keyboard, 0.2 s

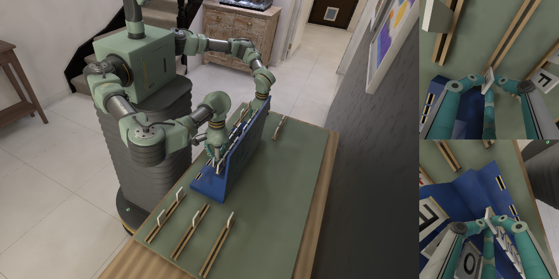R 58 666 638, 6 100 -6, -4 6 100, 2, tips 0 -7 146, 11 6 147, -6 2 146. L 279 738 957, 5 100 -2, 85 -3 52, 20, tips 0 18 147, 16 -9 147, -16 -8 146. Base. Camera 804, 3 67 74, 100 -4 0

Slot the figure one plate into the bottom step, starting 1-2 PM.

R> x2 thumb 0 -1 0 index 3 2 3 middle -2 1 1 L> x4 thumb 0 -3 0 index -4 2 -1 middle 2 1 0
